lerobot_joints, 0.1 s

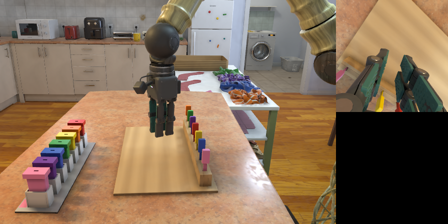R joints 156 27 -7 113 -33 -43 21, 640 -441 145, 0 0 -100, -25 -97 0, 24. Torso joints 649. Base. Camera 1112 126 454, -62 -71 -34, -75 66 1
{"j1.pos": 156.3, "j2.pos": 27.1, "j3.pos": -6.9, "j4.pos": 112.8, "j5.pos": -32.6, "j6.pos": -43.0, "j7.pos": 21.4, "grip.pos": 21, "t1.pos": 649.4, "forward.pos": 0.0, "left.pos": 0.0, "turn_left.pos": 0.0}

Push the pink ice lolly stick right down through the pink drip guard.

{"j1.pos": 156.5, "j2.pos": 22.4, "j3.pos": -6.2, "j4.pos": 116.7, "j5.pos": -28.2, "j6.pos": -40.0, "j7.pos": 31.3, "grip.pos": 21, "t1.pos": 649.3, "forward.pos": 0.0, "left.pos": 0.0, "turn_left.pos": 0.0}
